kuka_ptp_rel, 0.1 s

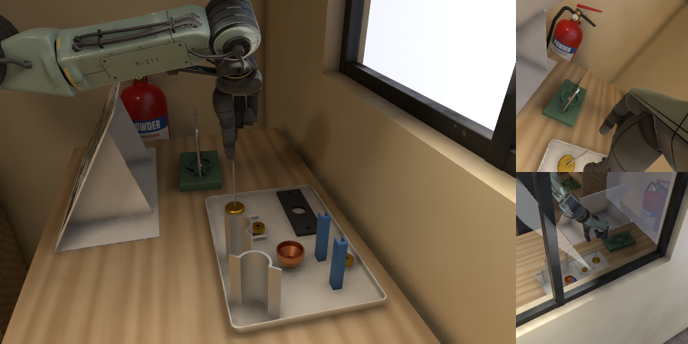R joints 6 37 63 36 -92 -76, 710 59 970, 0 0 -100, 28 96 0, 33, tips 20 18 149, 20 88 150, 8 53 90, -13 48 80. Torso joints 764. Camera 590 -630 1289, 21 85 -49, 97 -24 0

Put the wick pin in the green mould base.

PTP_REL {A1 0.00, A2 -0.06, A3 -0.18, A4 -0.01, A5 0.19, A6 -0.14}
GRIP(19.4)
SET_thumb({thumb_x 0.0, thumb_y 3.2, thumb_z 0.0})
SET_index({index_x 0.2, index_y -3.3, index_z 0.0})
